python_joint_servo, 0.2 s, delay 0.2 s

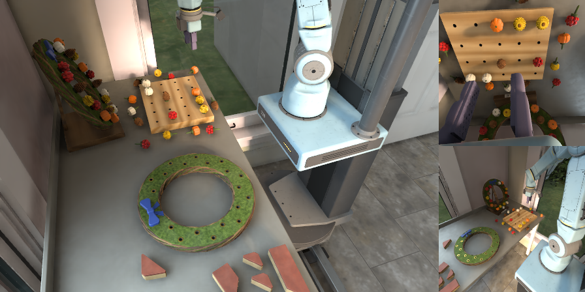R joints 29 10 1 119 -17 60 -52, 396 -178 246, -1 0 -100, -14 99 0, 39. Torso joints 508. Base. Camera 644 758 724, -25 -68 -69, -94 34 0
arm.servo_j([0.505, 0.172, 0.023, 2.083, -0.296, 1.051, -0.902])
arm.gripper.move(0.039)
torso.move(0.508)
base.move(0.000, 0.000, 0.000)

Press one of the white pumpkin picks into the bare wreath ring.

arm.servo_j([0.535, 0.462, 0.056, 1.884, -0.281, 0.933, -1.065])
